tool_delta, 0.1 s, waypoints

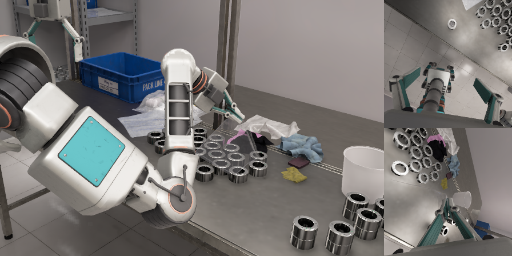R 143 435 1067, 65 65 40, 56 -76 33, 2. L -393 311 1176, 0 100 0, 95 0 -31, 144. Camera 712, 1 41 91, 100 -3 0

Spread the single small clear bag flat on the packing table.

R434535544499499499498 L499500500500499500500
